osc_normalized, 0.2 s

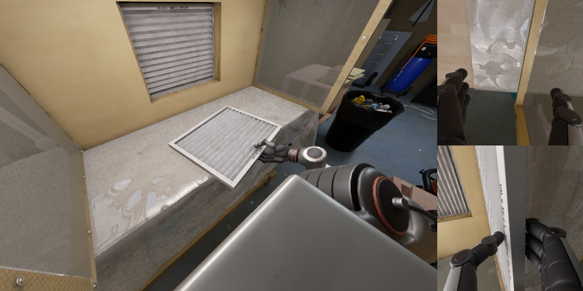R 370 -514 13, 91 23 -35, -34 -9 -94, 16, tips 0 -18 144, 23 15 146, 0 15 146, -23 15 146. L 582 261 270, 0 0 -100, 0 -100 0, 126, tips 0 76 145, 23 -74 147, 0 -74 147, -23 -74 147. Camera 113 -53 519, 55 -46 -70, -64 -77 0

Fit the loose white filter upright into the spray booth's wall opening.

[0.005, -0.006, 0.017, 0.000, 0.000, 0.000, 0.98, 0.000, 0.000, 0.000, 0.000, 0.000, 0.000, 0.000, 0.000, 0.000, 0.000, 0.000, 0.000, 0.000, 0.000, 0.000, 0.000, 0.000, 0.000, -1.00, 0.000, 0.000, 0.000, 0.000, 0.000, 0.000, 0.000, 0.000, 0.000, 0.000, 0.000, 0.000]
